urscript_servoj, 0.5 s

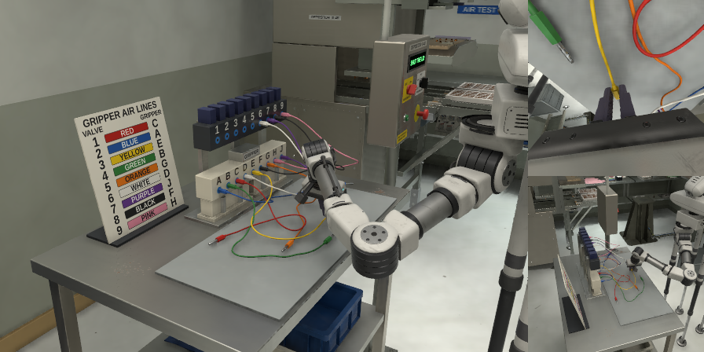R joints -60 72 83 124 -95 -87 42, 618 -100 46, -10 -41 -91, 96 -26 1, 13. Torso joints 684. Base. Camera 346 1189 652, 32 -88 -35, -94 -34 0
servoj([-1.0480, 1.2576, 1.4460, 2.1670, -1.6602, -1.5153, 0.7359])
rq_move(226)
set_torso([0.684])
set_base([0.000, 0.000, 0.0000])

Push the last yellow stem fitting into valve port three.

servoj([-1.0000, 1.4751, 1.1414, 2.1671, -1.8725, -1.5593, 0.3140])
rq_move(255)
